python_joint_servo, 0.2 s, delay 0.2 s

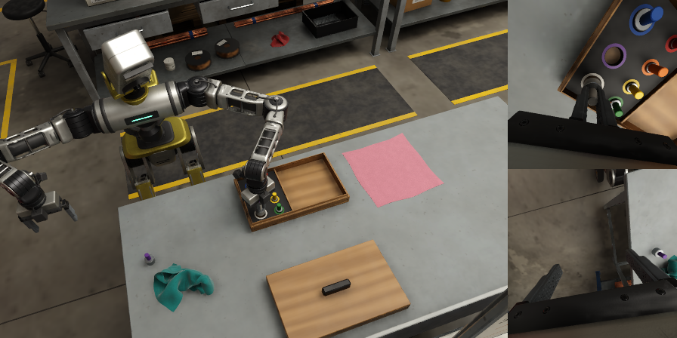R joints 112 70 -92 107 -77 105 -142, 390 -340 212, 0 0 -100, 0 100 0, 110. L joints 81 57 -81 93 -95 92 -122, 472 309 72, 0 0 -100, -38 92 0, 14. Torso joints 362. Base. Camera 1214 143 1238, -61 13 -78, 30 95 -8
right.servo_j([1.957, 1.228, -1.611, 1.867, -1.347, 1.839, -2.473])
right.gripper.move(0.110)
left.servo_j([1.416, 0.994, -1.406, 1.631, -1.657, 1.610, -2.123])
left.gripper.move(0.014)
torso.move(0.362)
base.move(0.000, 0.000, 0.000)

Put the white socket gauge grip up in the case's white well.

left.servo_j([1.402, 0.993, -1.411, 1.629, -1.666, 1.595, -2.124])
left.gripper.move(0.000)
